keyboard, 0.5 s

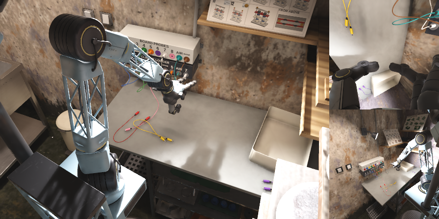R 70 959 980, 38 86 35, 40 -49 77, 24, tips 0 -25 158, 30 125 157, 0 23 160, -30 122 159. Base. Camera 1239, -1 72 70, 100 2 0

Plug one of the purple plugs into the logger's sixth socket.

> d97 f51 s84 k5 e36 j6 x1
